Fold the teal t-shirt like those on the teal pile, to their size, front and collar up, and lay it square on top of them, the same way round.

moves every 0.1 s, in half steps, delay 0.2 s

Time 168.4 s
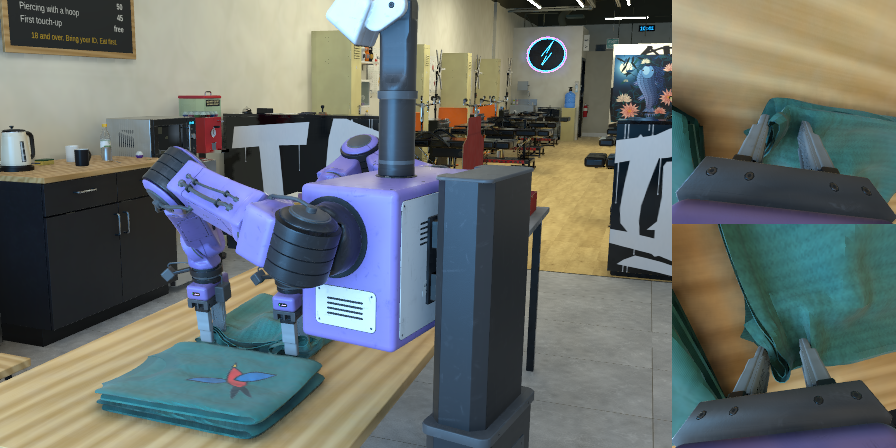C511 R481633615506599514538485591043e516540671 L434634636505599514538485591042e436538555

R500508500 L500508500
R500508500
L500504500
hold
L500502500
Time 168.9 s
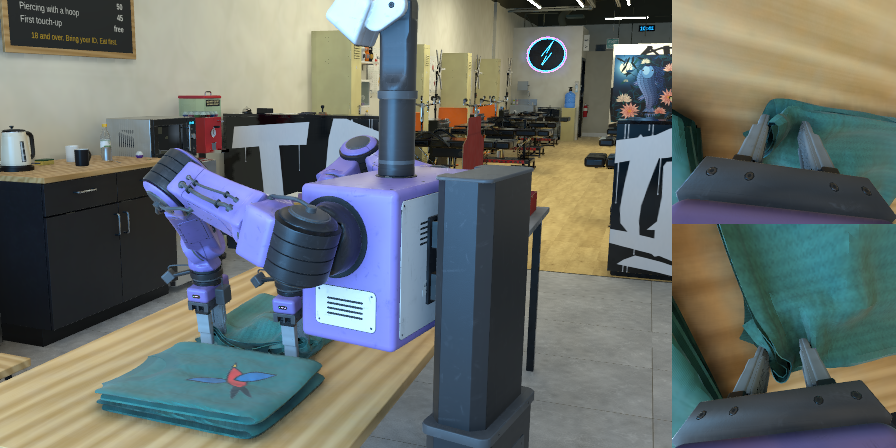C511 R481635615506599514538485591043e516541671 L435635636505599514538485591042e436539555

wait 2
R502502500 L500502500
R502504500 L500504500
R502506500 L500506502
R500506502
R500506502 L500506500
R500506502
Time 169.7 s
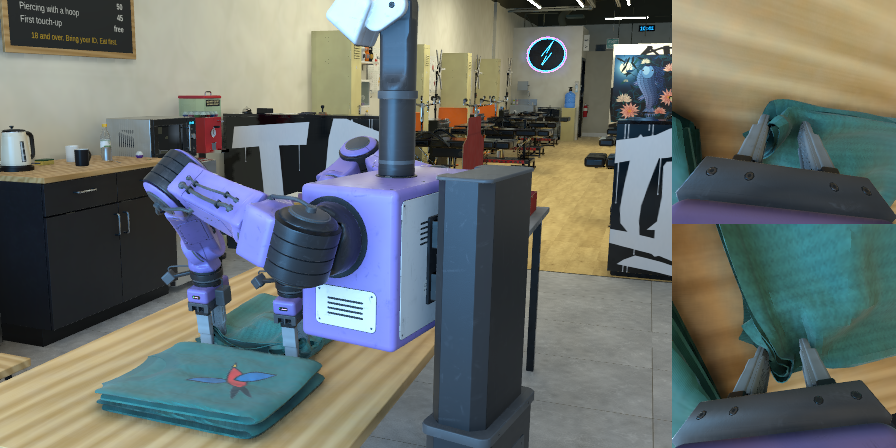C511 R481635615506599514538485591043e516541671 L435635636505599514538485591042e436540555

hold
L500508502
R500506502
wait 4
R500508502
hold
hold
R500506502502500498493 L502506502502500498493
R502506504504500496500 L502508504504500496500
R502506506506500496494 L502506506506500496495
